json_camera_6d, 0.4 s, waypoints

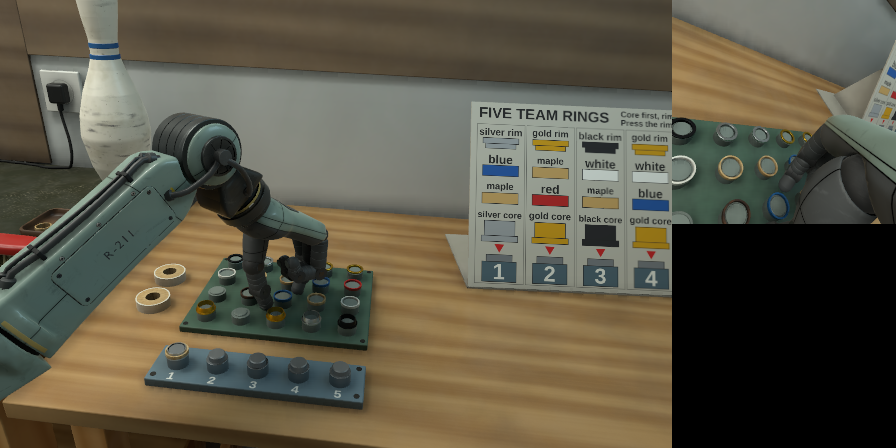R -75 94 690, -4 91 42, 73 -26 64, 21, tips 19 28 149, 20 84 150, 8 52 89, -13 48 80. Camera 414, 4 -90 -42
{"arm": {"position": [-0.075, 0.094, 0.690], "rotation": [-0.686, -0.329, 0.649, 0.726, -0.263, 0.635], "gripper": 0.021, "thumb": [0.019, 0.028, 0.149], "index": [0.020, 0.084, 0.150], "middle": [0.008, 0.052, 0.089], "ring": [-0.013, 0.048, 0.080]}}

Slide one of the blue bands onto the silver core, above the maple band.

{"arm": {"position": [-0.075, 0.096, 0.691], "rotation": [-0.686, -0.335, 0.646, 0.727, -0.264, 0.634], "gripper": 0.017, "thumb": [0.020, 0.031, 0.149], "index": [0.020, 0.083, 0.150], "middle": [0.008, 0.052, 0.089], "ring": [-0.013, 0.048, 0.079]}}
